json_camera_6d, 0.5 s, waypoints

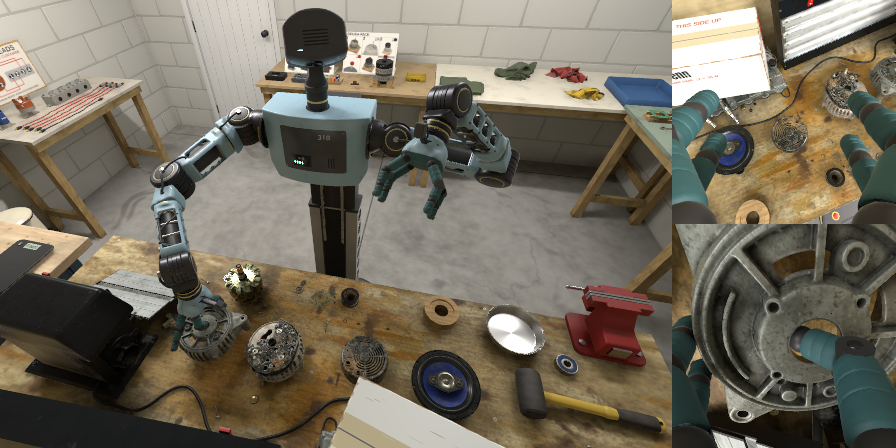R -363 270 890, 0 76 65, -32 62 -72, 45, tips 19 -65 131, 19 -3 125, -19 93 114, -19 -66 131. L 134 -45 631, -42 91 -6, -81 -34 48, 90, tips 19 53 131, 19 -53 131, -19 -53 131, -19 53 131. Base. Camera 885, -3 -72 -69
{"right": {"position": [-0.363, 0.270, 0.890], "rotation": [0.948, 0.205, -0.243, -0.318, 0.620, -0.717], "gripper": 0.045, "thumb": [0.019, -0.065, 0.131], "index": [0.019, -0.003, 0.125], "middle": [-0.019, 0.093, 0.114], "ring": [-0.019, -0.066, 0.131]}, "left": {"position": [0.134, -0.045, 0.631], "rotation": [-0.417, -0.253, -0.873, -0.808, -0.337, 0.483], "gripper": 0.090, "thumb": [0.019, 0.053, 0.131], "index": [0.019, -0.053, 0.131], "middle": [-0.019, -0.053, 0.131], "ring": [-0.019, 0.053, 0.131]}, "base": [0.000, 0.000, 0.000]}

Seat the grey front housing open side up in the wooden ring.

{"right": {"position": [-0.359, 0.180, 0.834], "rotation": [0.958, 0.181, -0.223, -0.266, 0.272, -0.925], "gripper": 0.030, "thumb": [0.019, -0.061, 0.131], "index": [0.019, -0.013, 0.118], "middle": [-0.019, 0.093, 0.114], "ring": [-0.019, -0.066, 0.131]}, "left": {"position": [0.110, -0.014, 0.639], "rotation": [-0.336, -0.124, -0.934, -0.705, -0.624, 0.337], "gripper": 0.049, "thumb": [0.019, 0.030, 0.131], "index": [0.019, -0.033, 0.131], "middle": [-0.019, -0.033, 0.131], "ring": [-0.019, 0.033, 0.131]}, "base": [0.000, 0.000, 0.000]}
